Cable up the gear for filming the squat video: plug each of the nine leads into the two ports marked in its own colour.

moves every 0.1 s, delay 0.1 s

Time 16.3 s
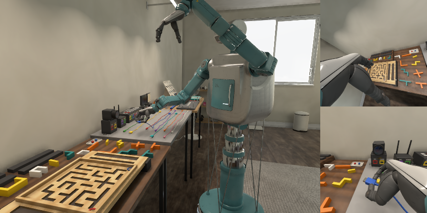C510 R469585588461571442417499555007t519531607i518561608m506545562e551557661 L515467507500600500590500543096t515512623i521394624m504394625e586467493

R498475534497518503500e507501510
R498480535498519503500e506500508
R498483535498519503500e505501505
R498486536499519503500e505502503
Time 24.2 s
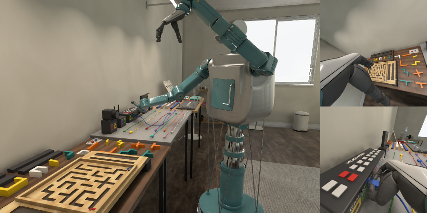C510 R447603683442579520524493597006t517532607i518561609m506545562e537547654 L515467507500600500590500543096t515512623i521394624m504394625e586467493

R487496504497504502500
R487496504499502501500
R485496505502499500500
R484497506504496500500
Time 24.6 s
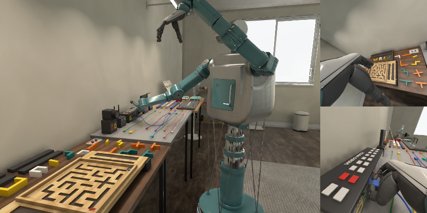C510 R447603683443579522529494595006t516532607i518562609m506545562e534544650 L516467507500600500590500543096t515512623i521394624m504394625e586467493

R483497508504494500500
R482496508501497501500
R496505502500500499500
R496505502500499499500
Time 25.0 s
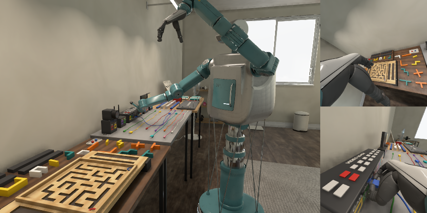C510 R447603683443579524527491596006t517532606i518562608m506545562e534545650 L516467507500600500590500543096t515512623i521394624m504394625e586466493

R496505502
hold
hold
hold
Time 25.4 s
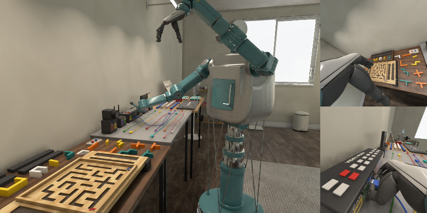C510 R447604683444579523527491596006t518533606i518562608m506545562e535545651 L516467507500600500590500543096t515512623i521394624m504394625e586467493

hold
R495502502500498500500
R496502502500496500500
R498502501
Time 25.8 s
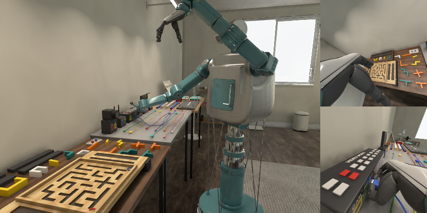C510 R447604683443579522524491597006t518532606i518562608m506545562e536547652 L515467507500600500590500543096t515512623i521394624m504394625e586467493

R501502501500498500500
R503502500
R505502499
R507502498500500499500
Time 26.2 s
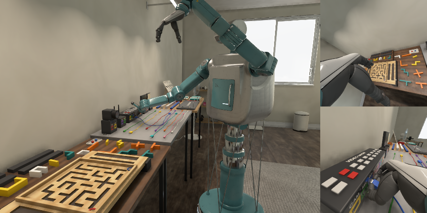C510 R448604683443579521522491597006t520532607i518561608m506545562e539549655 L515467507500600500590500543096t515512623i521394624m504394625e586467493

R507501498
R508499498t501527481i506474480
R512497497
R517494496
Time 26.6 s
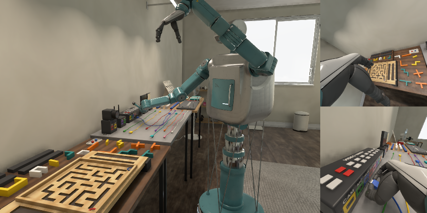C510 R452604681443580521522491597006t520532607i518561609m506545562e543552658 L515467507500600500590500543096t515512623i521394624m504394625e586466493

R521492495
R519493495
R514495496
R507497498
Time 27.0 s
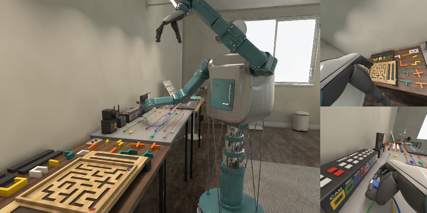C510 R460601679443580521522491597006t520532607i518561609m506545562e551556663 L515467507500600500590500543096t515512623i521394624m504394625e586466493

hold
R500500500
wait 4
R505495499499500499500
R511489498498500498500
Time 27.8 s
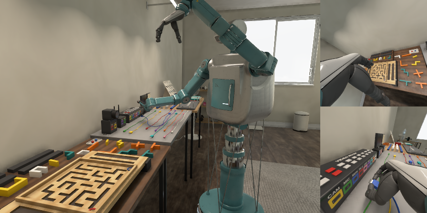C510 R460600679443580521522491597006t520532607i518561609m506545562e552556664 L515467507500600500590500543096t515512623i521394624m504394625e586467493

R521483498497500497500
R529484498495500496500e519501522
R532496497495500495500
R530511497495500495500
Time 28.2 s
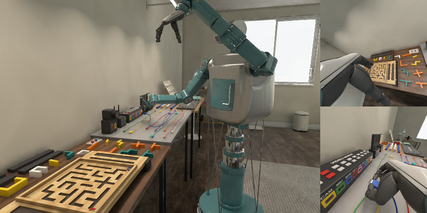C510 R472595678448584515522496598006t520532607i518561609m506545562e559557671 L515467507500600500590500543096t515512623i521394624m504394625e586466493

R525525497496499496500
R519530498497500497500t501527480
R513527499498500498500
R508521499
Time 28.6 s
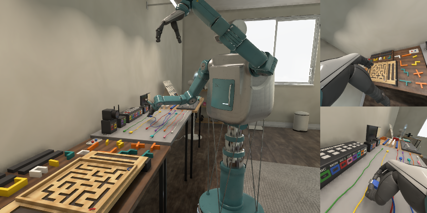C510 R481606677452587511521500598006t520532607i518561609m506545562e566560672 L515467507500600500590500543096t515512623i521394624m504394625e586467493

R504516500499500499500
R501512499
R500507499
R500504500
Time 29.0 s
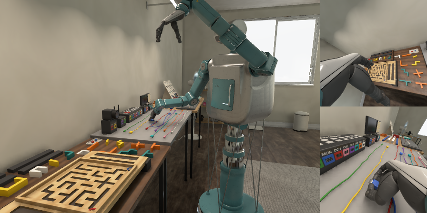C510 R482611677452587510521500598006t520532607i518561609m506545562e567562670 L515467507500600500590500543096t515512623i521394624m504394625e586467493

hold
R500501500
hold
hold
Rt500515492i503485492
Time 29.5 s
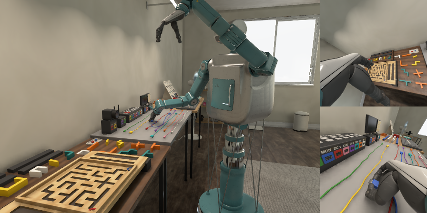C510 R482611677452587510521500598006t520532607i518561609m506545562e567562670 L515467507500600500590500543096t515512623i521394624m504394625e586467493

Rt501500500i500499500
Rt500499500i498501500
Rt501498500i496502500
Rt500498500i499502500
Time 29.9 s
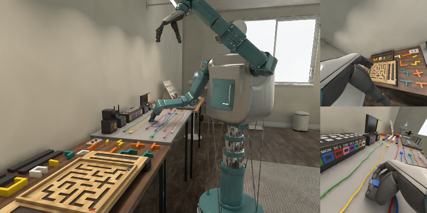C510 R482611677452587510521500598008t520531608i519562609m506545562e567562670 L515467507500600500590500543096t515512623i521394624m504394625e586467493

Rt500497500i499502499
Rt498492499i498509498m500499504
Rt498494499i498507499m500498507
Rm500499508
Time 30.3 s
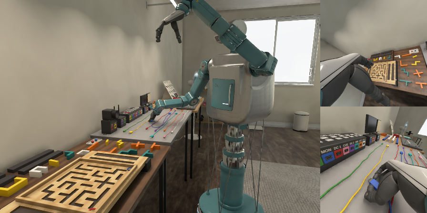C510 R482612677452587510521500598016t519525607i518568608m506544564e567562670 L515467507500600500590500543096t515512623i521394624m504394625e586467493

Rt499500500m500500507
R500499500i500499500m500500505
R500497500
R500494500
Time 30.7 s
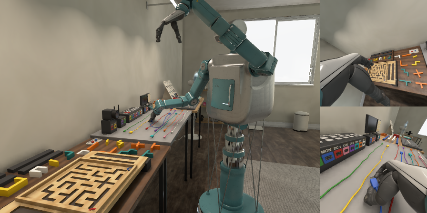C510 R482611677452587510521500598018t517524607i517570608m506543573e567562670 L515467507500600500590500543096t515512623i521394624m504394625e586467493

R500489500m500500501
R500485500e498496507
R499483500
R500484500
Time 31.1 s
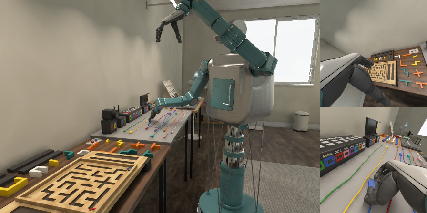C510 R482606677452587510521500598018t517524607i517570608m506543574e567560672 L515467507500600500590500543096t515512623i521394624m504394625e586467493

R500487500
R500493500
R500497500
hold
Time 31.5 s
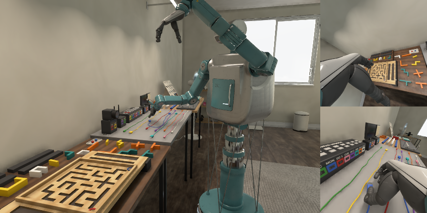C510 R482602677452587510521500598018t517524607i517570608m506543574e567560673 L515467507500600500590500543096t515512623i521394624m504394625e586467493

hold
hold
R503497499500500501500
R508494498501500502500
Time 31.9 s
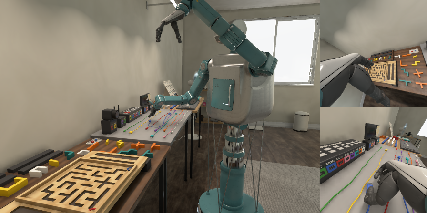C510 R482601676451587510521500598018t517524607i517570608m506543574e567560673 L515467507500600500590500543096t515512623i521394624m504394625e586467493

R516492497501501504500
R523492495501501505500
R529495493501502506500
R531499492502502507500e528503506
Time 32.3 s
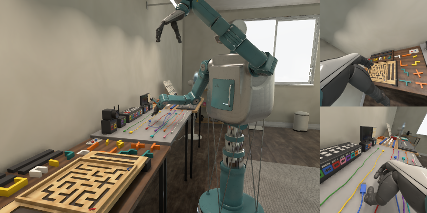C510 R493598674445582513523500597018t517524607i517570608m506543574e576561676 L515467507500600500590500543096t515512623i521394624m504394625e586467493

R529504493502502507500
R524508495502501505500e525506497
R516508496501501503500e520508492
R509506498500501502500e514506492
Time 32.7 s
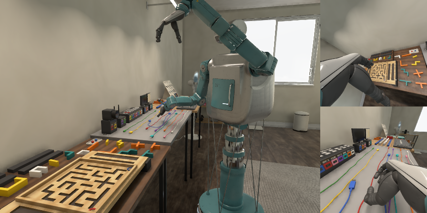C510 R501600672440578516525500597018t517524607i517570608m506543574e586564675 L515467507500600500590500543096t515512623i521394624m504394625e586467493

R504503499
hold
hold
hold
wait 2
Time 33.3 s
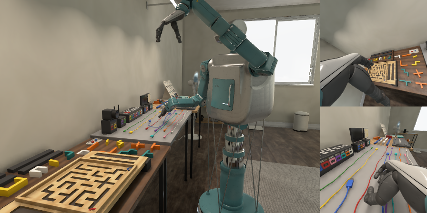C510 R502601672439578516525500597018t517524607i517570608m506543574e588564674 L515467507500600500590500543096t515512623i521394624m504394625e586467493

hold
R500494500500498500500
R500487500500496500500
R501477500500493499500
R500469501500490498500
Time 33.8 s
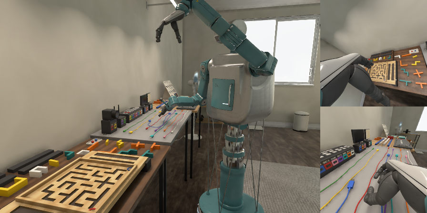C510 R502595672439578512520500598018t517524607i517570608m506543574e589563677 L515467507500600500590500543096t515512623i521394624m504394625e586467493

R500466501500486497500e501484524
R500467501500484496500e502480528
R500472501500482496500
R500476500501482497500
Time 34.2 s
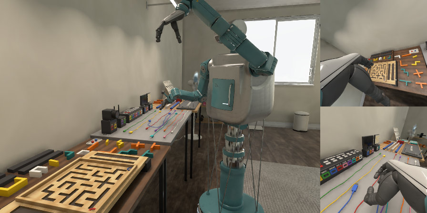C510 R502582672442581498497500600018t517524607i517570608m506543574e590555688 L515467507500600500590500543096t515512623i521394624m504394625e586466493

R500481500501483497500
R500484500500485497500
R500489500500490498500
R500493500500494499500
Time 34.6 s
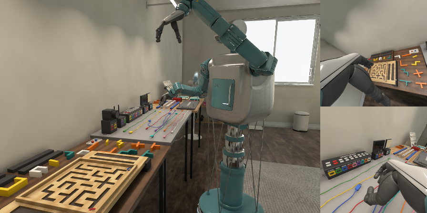C510 R502575671447584487475500597018t517524607i517570608m506543574e593548694 L515467507500600500590500543096t515512623i521394624m504394625e586466493

R500496500
R499498500500499500500
hold
hold
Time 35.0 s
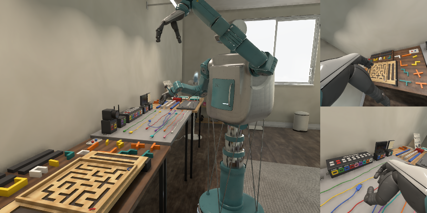C510 R502574671447584486473500596018t517524607i517570608m506543574e593548695 L515467507500600500590500543096t515512623i521394624m504394625e586466493

B500501500
B507505505
B520511515
B533518525
B542523531
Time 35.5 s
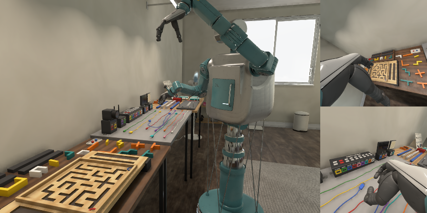C510 R497574663448584484470500596018t517524607i517570608m506543574e583548686 L515467500500600500589500546096t515512623i521394624m504394625e585466484

R499500498501500500500 B546526533
R501500500e499497503 B544525532
B538521528
B527515520
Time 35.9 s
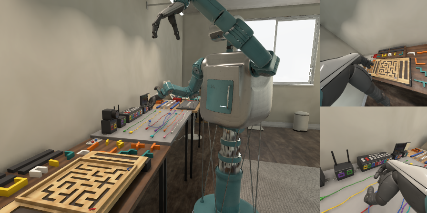C510 R475574626450584479460499592018t517524607i517570608m506543574e561547663 L511468465500600501583500555096t515512623i521394624m504394625e583467461

B512507510
hold
hold
hold
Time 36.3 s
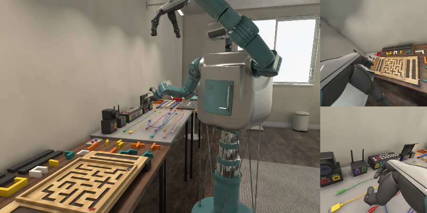C510 R473574621450584478459499591018t517524607i517570608m506543574e558547659 L511467461500600500582500557096t515512623i521394624m504394625e583466458

hold
hold
hold
hold
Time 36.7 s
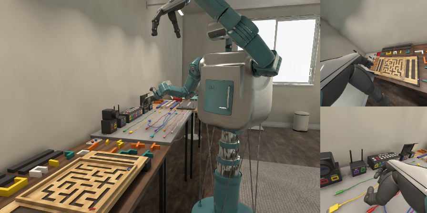C510 R473574621450584478458499591018t517524607i517570608m506543574e558547659 L511467461500600500582500557096t515512623i521394624m504394625e583466458

hold
hold
R500499500
R498497501501501501500
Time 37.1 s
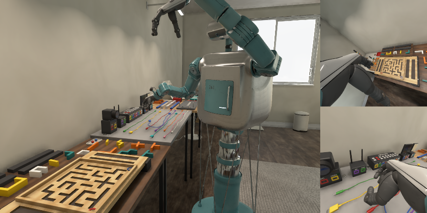C510 R473574621450584478458499591018t517524607i517570608m506543574e558547659 L511467461500600500582500557096t515512623i521394624m504394625e583466458

R494492502502501502500e497505495
R491487503503502503500e497510491
R489482505503503504500e495512487
R487478506504505505500e492515484
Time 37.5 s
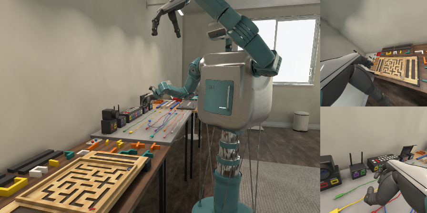C510 R470570622447583482461495592018t517524607i517570608m506543574e556550656 L511467461500600500582500557096t515512623i521394624m504394625e583466458

R487475508505506506500e489516480
R487472510505508506500e486517477
R488469514504511506500e483518472
R489468520502517507500e480518466
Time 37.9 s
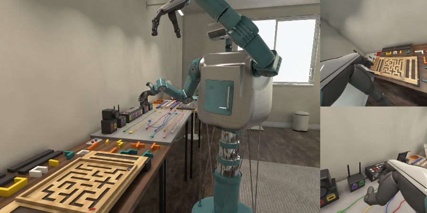C510 R464557627438578495473485595018t517524607i517570608m506543574e550557646 L511467461500600500582500557096t515512623i521394624m504394625e583467458

R491470532499525509500e479517461
R496476547496535512500e479516457
R504487559494543514500e482513457
R513500563496548516500e487510460
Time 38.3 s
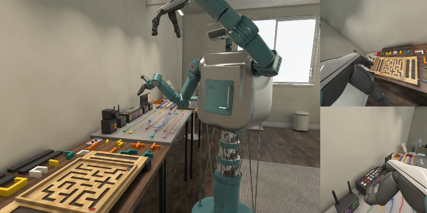C510 R462546647431568523522490597018t517524607i517569608m506543574e542564629 L511467461500600500582500557096t515512623i521394624m504394625e583466458

R523510562500549516500e491508463
R532518555505548514500e494507465
R537522545510545511500e495505466
R539524533513540507500e496503467
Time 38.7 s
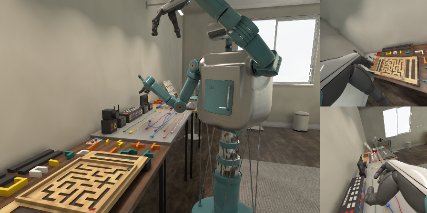C510 R473551669446555563575497566018t517524607i517569608m506543574e539567613 L511467461500600500582500557096t515512623i521394624m504394625e583466458

R537526520515534503500e494501466
R531528506513528499500e491498462
R521530494507522496500e484492459
R509530485497515496500e478486461
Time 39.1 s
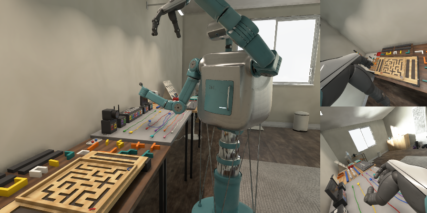C510 R488562677481540590596491525018t517524607i517569608m506543574e534566598 L511467461500600500582500557096t515512623i521394624m504394625e583467458

R500527481487509498500e475482466
R494522480481506500500e476480473
R492517480479503501500e477480479
R491514481479501502500e481481484
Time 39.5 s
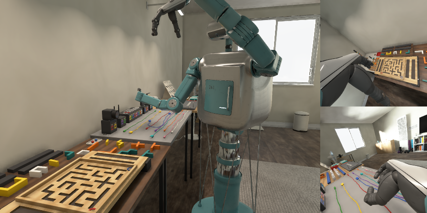C510 R488573668493558582599492514018t517524607i517569608m506543574e524558585 L511467461500600500582500557096t515512623i521394624m504394625e583466458

R491511484482500503500e484484488
R492508487486500503500e487487491
R494505490489500502500
R496503493493500501500
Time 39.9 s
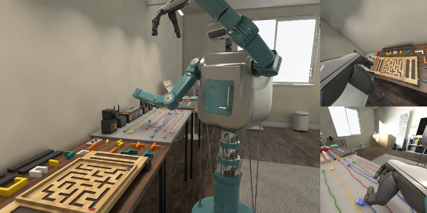C510 R485578661491575565599499515018t517524607i517569608m506543574e519552581 L511467461500600500582500557096t515512623i521394624m504394625e583467458

hold
hold
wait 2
R500503500
R500508500
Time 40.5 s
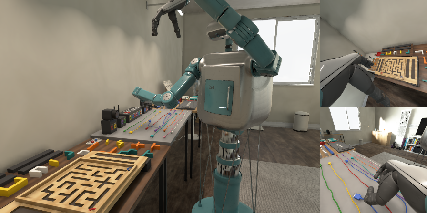C510 R484579660491578562599500515018t517524607i517569608m506543574e518551581 L511467461500600500582500557096t515512623i521394624m504394625e583466458

R500516500
R500523501
R500529501
R500532500
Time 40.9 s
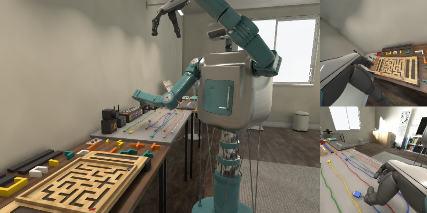C510 R484587660491578562599500515018t517524607i517569608m506543574e520554583 L511467461500600500582500557096t515512623i521394624m504394625e583466458

R500530500
R500525500
R500518500
R500512500
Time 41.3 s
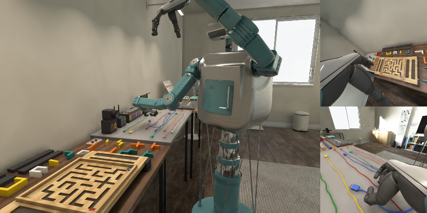C510 R484599660491578562599500514018t517524607i517569608m506543574e521555585 L511467461500600500582500557096t515512623i521394624m504394625e583466458

R500506500
hold
hold
hold
hold
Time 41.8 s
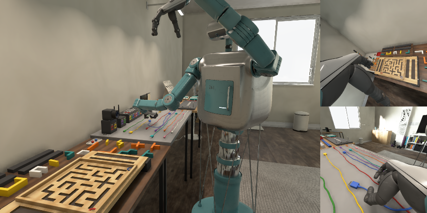C510 R484601660491578562599500515018t517524607i517569608m506543574e521556586 L511467461500600500582500557096t515512623i521394624m504394625e583466458

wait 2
R499501503
R498502507
R498504513
R498506518
R497507520
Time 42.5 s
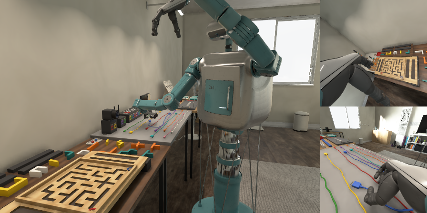C510 R483602664491578562599500514018t517524607i517569608m506543574e520556590 L511467461500600500582500557096t515512623i521394624m504394625e583466458

R497506520
R498505515
R499503509
R499501504
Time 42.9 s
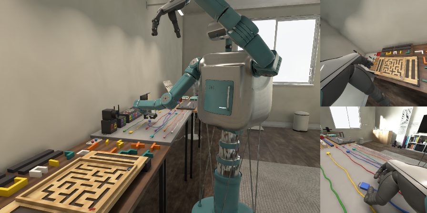C510 R482604671491578562599500514018t517524607i517569608m506543574e518555596 L511467461500600500582500557096t515512623i521394624m504394625e583467458

hold
hold
R500500500
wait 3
R500503502
R500507503
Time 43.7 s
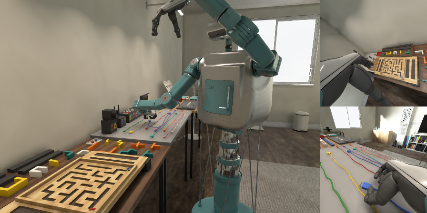C510 R482605672491578562599500515018t517524607i517569608m506543574e518555597 L511467461500600500582500557096t515512623i521394624m504394625e583466458

R499511505
R499513507
R499512507
R499511504
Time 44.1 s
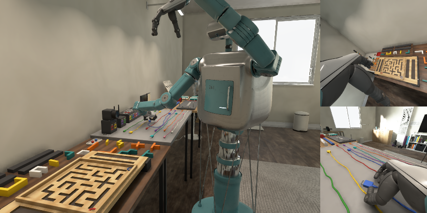C510 R482610674491578562599500515018t517524607i517569608m506543574e517555601 L511467461500600500582500557096t515512623i521394624m504394625e583466458

R500507502500501501500
R500504501
R500503501500500500500
Rt499500500
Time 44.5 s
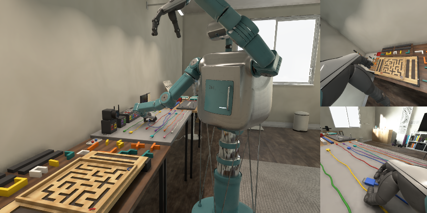C510 R482612675491577563599501514018t517524606i517569608m506543574e517554603 L511467461500600500582500557096t515512623i521394624m504394625e583466458

hold
hold
Rt500505501i501495500
hold
Rt500504500i501495500
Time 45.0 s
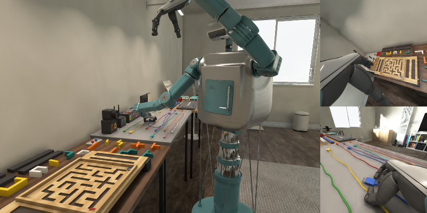C510 R481612675491577563599501514013t518527607i518565608m506543574e517554603 L511467461500600500582500557096t515512623i521394624m504394625e583467458

Rt500503500i501495500
Rt499498500i500495500
Ri500495500
Ri500495500
